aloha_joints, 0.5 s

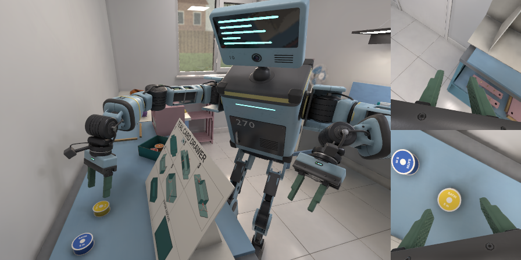R joints 125 27 -105 47 -82 70 19, 731 -310 92, 25 1 -97, 0 -100 -1, 78. L joints 125 73 -98 140 49 -61 63, 487 248 145, 68 -20 -70, -28 -96 0, 40. Torso joints 371. Base. Camera 971 236 509, -77 -52 -38, -56 83 1
[2.181, 1.269, -1.714, 2.443, 0.864, -1.058, 1.092, 0.37, 2.177, 0.478, -1.840, 0.818, -1.431, 1.218, 0.340, 0.71, 0.371, 0.000, 0.000, 0.000]

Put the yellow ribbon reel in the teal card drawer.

[2.182, 1.268, -1.713, 2.447, 0.862, -1.063, 1.097, 0.37, 2.179, 0.485, -1.840, 0.827, -1.432, 1.217, 0.343, 0.71, 0.371, 0.019, 0.021, -0.006]
